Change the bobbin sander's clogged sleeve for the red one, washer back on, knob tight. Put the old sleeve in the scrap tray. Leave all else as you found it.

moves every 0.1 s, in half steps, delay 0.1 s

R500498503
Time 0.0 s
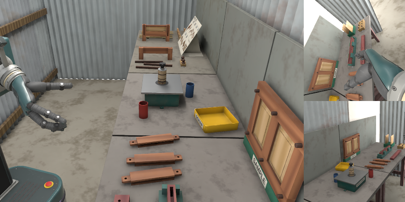C529 R444585397594527519505543410096t515488623i521606624m504606625r487607622l472604602e364619365

R500494503
R500484503e496486498
R497468502e494468499
R497452502e496454498
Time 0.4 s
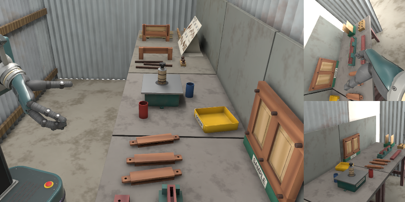C529 R444582397594527519505543410096t515488623i521606624m504606625r487607622l472604602e364616365

R498442504e504450499
R500446503e504452499
R500454503e500460500
R498460501e494464499
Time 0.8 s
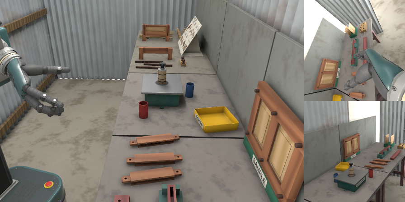C529 R444571397594527519505543410096t515488623i521606624m504606625r487607622l472604602e366606365

R500456503e494460499
R498452504e496456498
R498454504e496456498
R498456504e496458498
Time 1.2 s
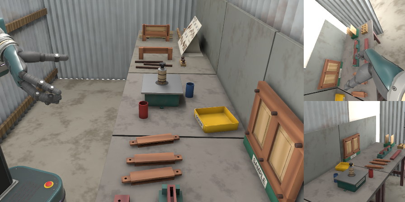C529 R444563397594527519505543410096t515488623i521606624m504606625r487607622l472604602e366599365

R500464503e490464497
R500478503e486474498
Re488490497
hold
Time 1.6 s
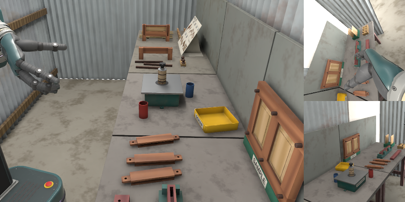C529 R444557397594527519505543410096t515488623i521606624m504606625r487607622l472604602e364591365

hold
hold
hold
B500502500
B502508500
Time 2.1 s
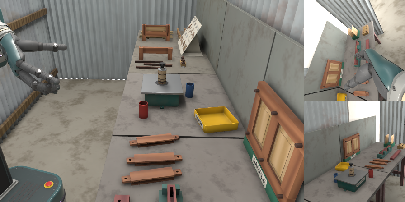C529 R444558397594527519505543410096t515488623i521606624m504606625r487607622l472604602e364591365

B503517500
B505527500
B507535500
B509543500
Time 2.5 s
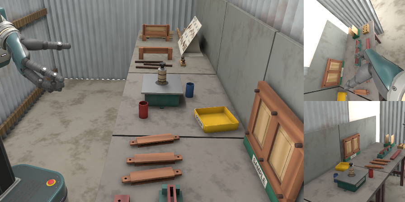C529 R447558401594527519505543410096t515488623i521606624m504606625r487607622l472604602e367591370

B510550500
B511556500
B512561500
B513566500
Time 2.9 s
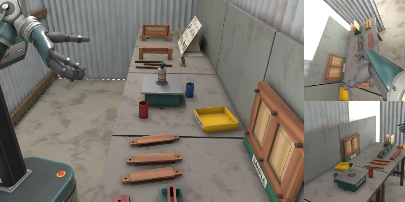C529 R457558422594527519505543410096t515488623i521606624m504606625r487607622l472604602e379591393

B514570500
B514573500
B514575500
B514575500
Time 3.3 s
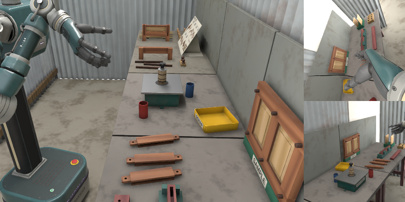C529 R471558447594527519505543410096t515488623i521606624m504606625r487607622l472604602e393591419

B515575500
B515573500
B514570500
B513566500
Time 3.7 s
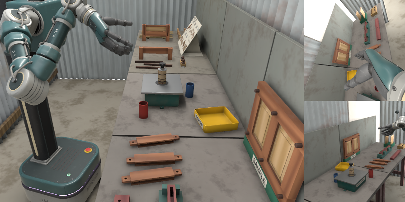C529 R485558474594527519505543410096t515488623i521606624m504606625r487607622l472604602e407591445

B512562499
B512557499
B510551500
B509543501
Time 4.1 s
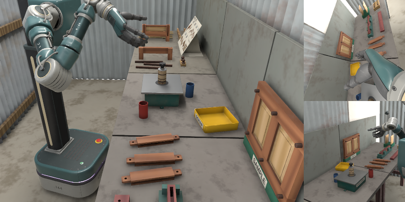C529 R496558496594527518505543410096t515488623i521606624m504606625r487607622l472604602e418591466

B507535500
B505527500
B503519499
B502510500
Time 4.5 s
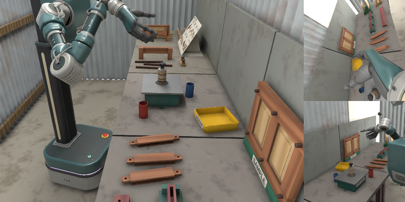C529 R503558509594527518505543410096t515488623i521606624m504606625r487607622l472604602e423591477

hold
hold
hold
hold
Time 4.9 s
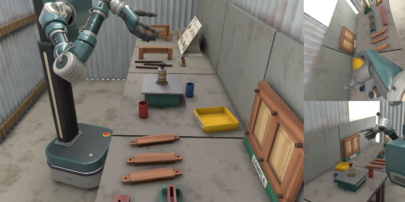C529 R504558509594527518505543410096t515488623i521606624m504606625r487607622l472604602e424591478

hold
hold
hold
hold
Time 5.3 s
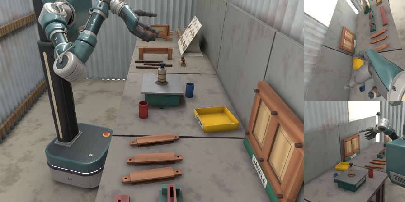C529 R504558510594527519505543410096t515488623i521606624m504606625r487607622l472604602e424591478

Rm500498500
Ri498500500m500481499r500489501l500498501
Ri496500500m500456485r500458494l502476507
Ri495500500m502445462r502437467l506446496
Rm502459456r503450448l507439468
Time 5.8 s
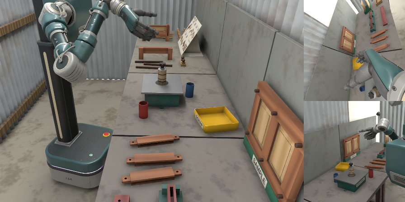C529 R504558510594527518505543410086t515488623i518605624m504572617r487577620l473589608e424591478

Ri498500500m502483469r502477457l505462455
Rl501489465
Rm500499494l500500486
Rm500500496r500500498l500501494
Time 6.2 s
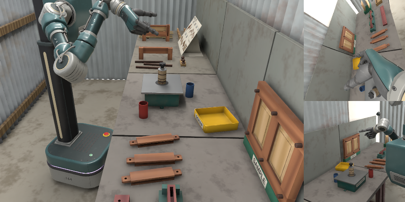C529 R504558510594527518505543410072t515488623i515605624m506544578r490539571l478538563e424591478

R499498506m500500497r500500498
R503498513498496501500r500500498
R506496528497490502500r500500498e507490500
R511496544494484505500e513478497
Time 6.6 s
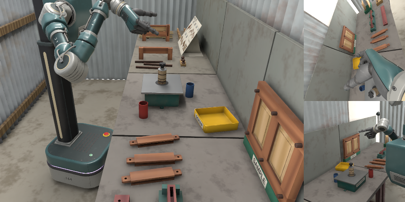C529 R505558512594528521508542410072t515488623i515606624m506544575r490539568l478539560e425591478

R514494560490480507500r500500498e522468499
R516496576490474510500r500501499e528462501
R513496589487470513500r500501499e534452502
R510502595484466515500e534444502
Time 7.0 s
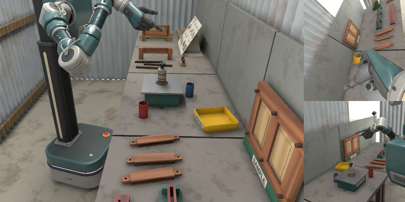C529 R507557527587536534520537409072t515488623i515606624m506544575r490540567l478539560e431583479

R506504599478464517500e535434503
R498510600475464520500e534424504
R492516595471466522500e532414508
R486522584471468525500e525414506
